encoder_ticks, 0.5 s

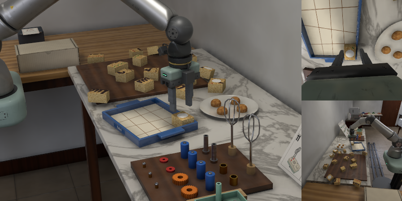R joints 12 51 -32 78 29 59 20, 571 -319 868, 0 1 -100, 94 34 0, 50. Torso joints 487. Base. Camera 112 -1575 1441, 26 89 -38, 95 -30 -5
2185,2632,1684,2937,2381,2718,2280,50,487,0,0,2048

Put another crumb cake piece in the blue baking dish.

2107,2545,1756,3046,2300,2659,1990,50,488,0,0,2048
